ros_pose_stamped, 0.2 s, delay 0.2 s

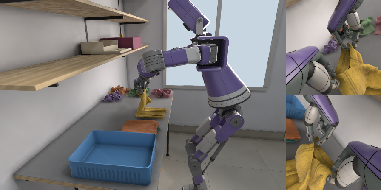R 460 -99 175, 10 9 -99, 80 58 13, 0, tips 16 39 123, 17 54 124, 7 45 63, -10 43 56. L 467 10 176, 8 -10 -99, -71 70 -13, 0, tips 16 -38 123, 16 -55 124, 6 -45 63, -10 -44 56. Base. Camera 192 1211 569, 20 -93 -32, -98 -20 -3
right_pose: {position: {x: 0.4604, y: -0.0987, z: 0.1750}, orientation: {x: 0.454, y: 0.889, z: 0.061, w: 0.024}}
right_gripper: {position: 0.0000}
right_thumb: {thumb_x: 0.0157, thumb_y: 0.0392, thumb_z: 0.1233}
right_index: {index_x: 0.0166, index_y: 0.0540, index_z: 0.1241}
right_middle: {middle_x: 0.0069, middle_y: 0.0446, middle_z: 0.0627}
right_ring: {ring_x: -0.0099, ring_y: 0.0427, ring_z: 0.0556}
left_pose: {position: {x: 0.4669, y: 0.0102, z: 0.1759}, orientation: {x: -0.385, y: 0.921, z: -0.064, w: 0.019}}
left_gripper: {position: 0.0000}
left_thumb: {thumb_x: 0.0160, thumb_y: -0.0385, thumb_z: 0.1231}
left_index: {index_x: 0.0163, index_y: -0.0554, index_z: 0.1242}
left_middle: {middle_x: 0.0064, middle_y: -0.0450, middle_z: 0.0626}
left_ring: {ring_x: -0.0100, ring_y: -0.0435, ring_z: 0.0556}
base: {forward: 0.0000, left: 0.0000, turn_left: 0.000}

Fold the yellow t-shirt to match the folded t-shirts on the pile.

right_pose: {position: {x: 0.4581, y: -0.0988, z: 0.1762}, orientation: {x: 0.454, y: 0.889, z: 0.061, w: 0.025}}
right_thumb: {thumb_x: 0.0171, thumb_y: 0.0551, thumb_z: 0.1172}
right_index: {index_x: 0.0192, index_y: 0.0381, index_z: 0.1171}
right_ring: {ring_x: -0.0098, ring_y: 0.0428, ring_z: 0.0555}
left_pose: {position: {x: 0.4646, y: 0.0101, z: 0.1772}, orientation: {x: -0.385, y: 0.921, z: -0.064, w: 0.019}}
left_thumb: {thumb_x: 0.0166, thumb_y: -0.0543, thumb_z: 0.1170}
left_index: {index_x: 0.0189, index_y: -0.0393, index_z: 0.1173}
left_middle: {middle_x: 0.0064, middle_y: -0.0444, middle_z: 0.0630}
left_ring: {ring_x: -0.0100, ring_y: -0.0436, ring_z: 0.0556}
base: {forward: 0.0004, left: 0.0000, turn_left: 0.000}
